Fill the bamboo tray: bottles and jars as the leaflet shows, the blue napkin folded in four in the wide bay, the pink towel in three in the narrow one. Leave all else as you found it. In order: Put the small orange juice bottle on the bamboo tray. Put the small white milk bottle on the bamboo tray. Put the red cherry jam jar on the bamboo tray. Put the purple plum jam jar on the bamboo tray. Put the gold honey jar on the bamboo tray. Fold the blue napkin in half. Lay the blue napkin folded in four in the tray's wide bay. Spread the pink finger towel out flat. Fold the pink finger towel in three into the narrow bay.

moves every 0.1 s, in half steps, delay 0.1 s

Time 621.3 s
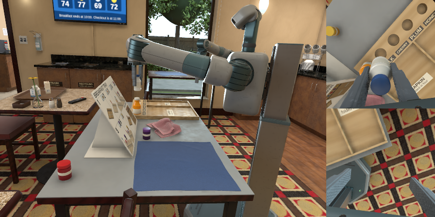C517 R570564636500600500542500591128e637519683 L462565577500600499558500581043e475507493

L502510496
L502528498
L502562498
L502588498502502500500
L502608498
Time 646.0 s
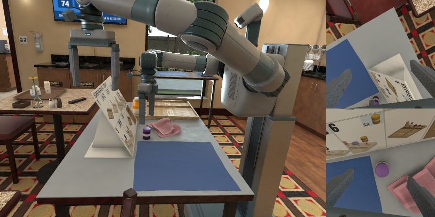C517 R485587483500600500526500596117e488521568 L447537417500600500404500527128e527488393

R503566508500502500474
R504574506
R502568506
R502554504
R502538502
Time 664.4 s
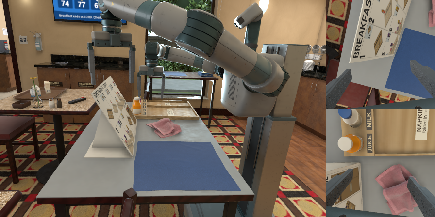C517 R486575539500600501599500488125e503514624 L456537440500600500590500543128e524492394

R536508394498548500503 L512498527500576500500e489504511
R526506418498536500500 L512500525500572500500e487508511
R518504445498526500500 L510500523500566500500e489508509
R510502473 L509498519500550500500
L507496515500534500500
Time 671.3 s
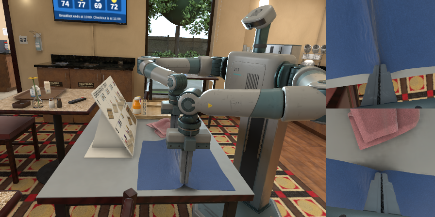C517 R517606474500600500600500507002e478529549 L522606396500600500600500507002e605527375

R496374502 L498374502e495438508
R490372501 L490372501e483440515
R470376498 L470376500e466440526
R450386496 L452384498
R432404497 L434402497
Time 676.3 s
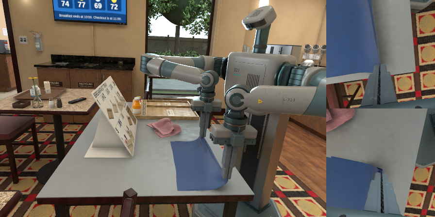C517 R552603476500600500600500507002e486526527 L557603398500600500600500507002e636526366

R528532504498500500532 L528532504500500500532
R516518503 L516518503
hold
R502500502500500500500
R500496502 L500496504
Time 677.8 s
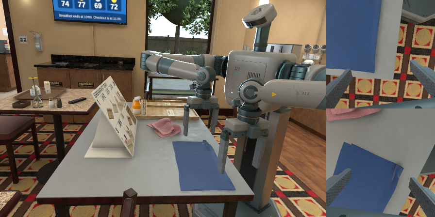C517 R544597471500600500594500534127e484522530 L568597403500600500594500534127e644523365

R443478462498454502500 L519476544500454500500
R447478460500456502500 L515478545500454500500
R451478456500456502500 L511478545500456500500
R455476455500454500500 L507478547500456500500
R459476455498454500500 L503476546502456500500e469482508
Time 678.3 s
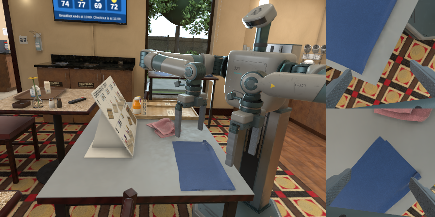C517 R532592461500600500578500563127e484520531 L572592412499600500577501563127e643521365

R463476455498454500500 L498476548502456500500
R467478455498456500500 L494476548502454500500
R469476454498456500500 L492476550502454502500
R475478454498456498500 L488478547502456504500
R477478456496456496500e509494481 L484478547504456506500
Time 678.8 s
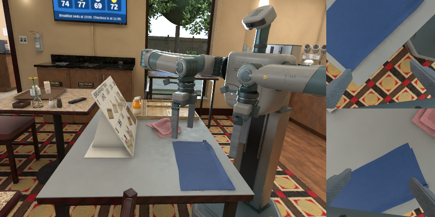C517 R524587451501600500552500586127e486519527 L571587421499600500552501586127e636517366

R483478459497456492500 L481478545503456508500
R485478459495456492500 L477476544505456508500
R489478461497456490500 L473478542503456508500
R491478461497456492500 L471478540503458508500
R495478465499458492500 L471478538501460508500
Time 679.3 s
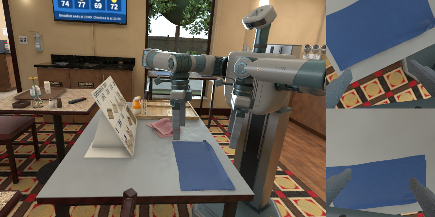C517 R520583442506600499524499597127e488519523 L568583430494600501524500597127e629513368

R496480470498462494500 L473480534501462508500e463478513
R500484478498472496500 L478484526500470506500
R499488488498480498500 L485488519500480504500
R500494494 L493492512500490502500
L498496506
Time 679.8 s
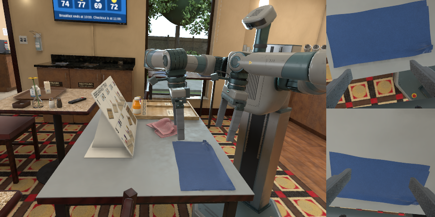C517 R519580435512599501496500600127e491519517 L562580436488599499496500600127e621509371

hold
hold
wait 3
R500496504
R500496506 L500498504
hold
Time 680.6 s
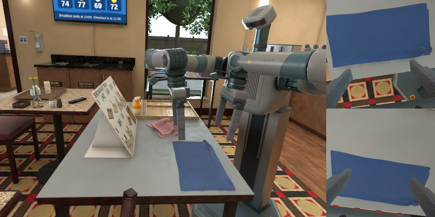C517 R519579434512599501493500600127e491519516 L561579437488599499493500600127e621509371

R500498504
hold
hold
R502512502500500500490 L500510502500500500490
R504528500500500500460 L500528500500500500460
R506562498500500500465 L500560496500500500464
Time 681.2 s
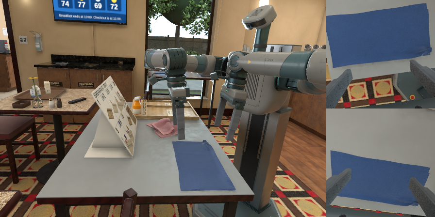C517 R519579435512599501493500600127e491519517 L561579437488599499493500600127e621509371

R508588495500500500460 L501588492500502500460
R509610493500502500464 L499608490500502500463
R511614491500502500484 L499614490500502500484
R508602495 L498600494e498564496
R506580498 L500580498
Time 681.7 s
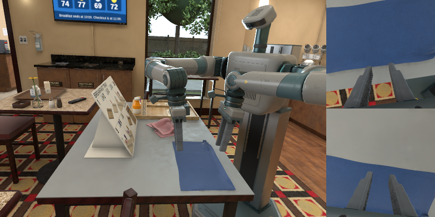C517 R520598433512599501494499600036e492530515 L561598435488599500494500600036e620522369

R504558500 L502556502
R502540502 L502540502
R500524502 L502524502
R500510502498500500464 L502512502500500500490
R500506502 L500506502500500500490
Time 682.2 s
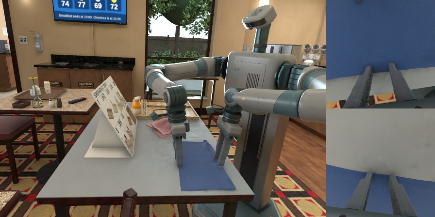C517 R521611432512599501494500600036e493538514 L561611435488599499495500600036e620530369

R500508502 L500506502500500500490
L500506500500500500490
R500506504 L500504500500500500490
L500504500498500500490
R500502504 L500502502
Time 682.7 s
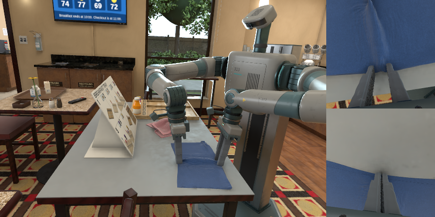C517 R521611432512599500494500600002e493538514 L561611435488599500495499600026e621530369

R500496504 L500494502498500500492
R500484502 L500482502500498500492
R500464502 L500464502500498500495
R502446502 L502446502
R502444504 L502448502
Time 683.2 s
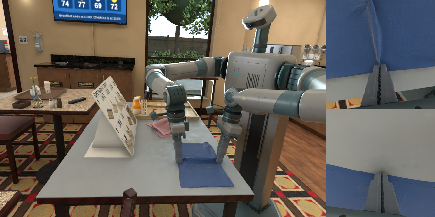C517 R521610432512599501494500600002e493537514 L561610435488599500494500600002e620529369

R502458504 L502460502
R500476504 L500478502
L500488502
hold
hold
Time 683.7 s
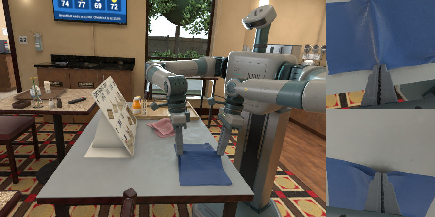C517 R521602432512599501494500600002e492532515 L561602435488599499494500600002e621524369

hold
R502486502 L502488504
R502470502 L502472502
R502442502 L502442502
R500416504 L500416502e506442504
R498392506 L498392504
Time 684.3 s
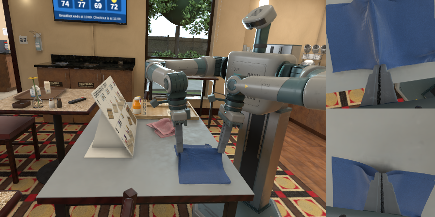C517 R521599432512599501494500600002e492530515 L561599435488599499494500600002e621522369

R493380510500502500500 L492380505500504498500
R480378521500508500500 L479378510500510498500
R465384533500514500500 L463384513500516498500
R444398548500522500500 L444398518500522500500
R431410561500528500500 L428410521500528500500
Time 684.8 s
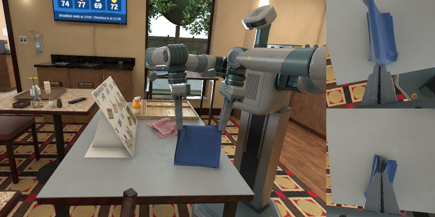C517 R518573435512599500498500600002e491516517 L558573435488599500499500600002e621506372

R423420568502532500500e474452572 L420420524498532500500
R420424570500534500500 L414426526498534502500
R420428572502534500500 L412428525498534502500e431466541
R422428572500536500500 L410428525500534502500e433470543
R422426572500536500500 L408426525500534502500e430470547
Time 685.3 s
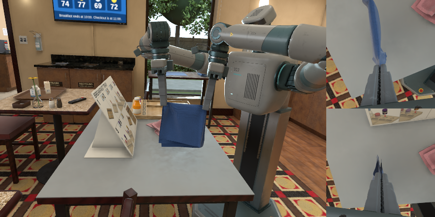C517 R503557447512599497518500598002e486506533 L543557439489599502519500598002e608498379

R422426574500536500500 L406426525500536502500
R422424572500536500500 L404426527500536502500
R424426573502536500500e501448564 L402426527500536502500
R424426571502536500500e508442559 L402426527500536502500
R426426571502536500500e510446555 L402424529498536502500
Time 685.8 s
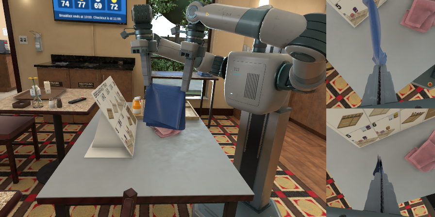C517 R486542462511599494544500590002e483498549 L522542445490599506544499590002e592491390

R429426569500536502500e512446551 L402426529498536502500
R429426567500536502500e515450545 L399426531498534502500
R433426565500536502500e515452537 L400428529500534502500
R435428563500534500500e520452530 L402428529500534502500
R444434556500532500500e518456521 L410436525498532502500
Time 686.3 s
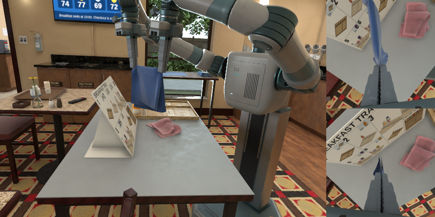C517 R470526477509599492566500575002e486485561 L500526451492599508566499575002e575485410

R450440550500528502500 L420442524498528504500
R461452539502522502500 L439454517498520504500
R474466528502516502500e510480499 L457466511498514504500
R487478515e508486495 L478482504498508502500
Re506492494 L492490499
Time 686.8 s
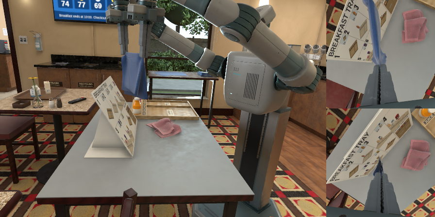C517 R457513489507599490581500558002e489478566 L481513457494599510581499558002e562480436

hold
hold
hold
R502498500500502500500
hold
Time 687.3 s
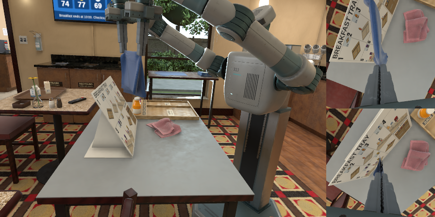C517 R457512490507599490582500557002e490476566 L479512457493599510582500557002e561480441

hold
L510500497
hold
L510500497
hold
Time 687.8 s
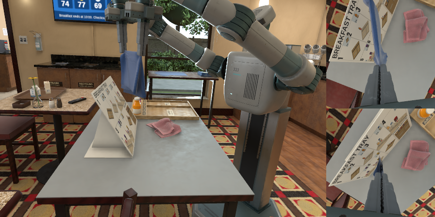C517 R456512490507599490582500557002e490477566 L479512456493599509582500557002e562480440

hold
hold
R504498500
hold
B498500495
B494499484
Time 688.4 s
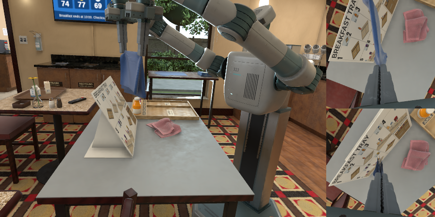C517 R456512490507599490582500557002e490477566 L480512456493599510582500557002e562480439

B489497469
B484496455
B480495443
B476495434
B474494428
